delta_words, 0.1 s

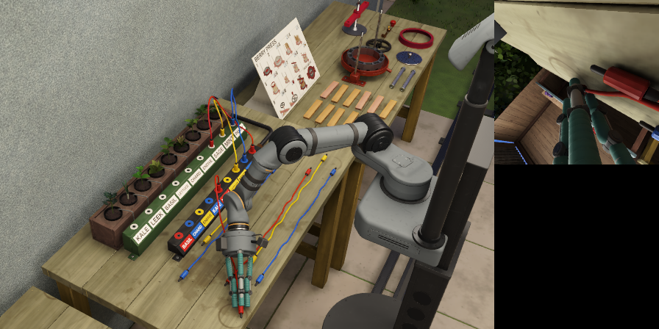R 28 1395 1009, 6 49 -87, -3 87 49, 25. Base. Camera 1417, 2 66 76, 100 -3 0

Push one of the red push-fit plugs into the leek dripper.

R down 4 near 2 tipaway 0 close 19 B500500500
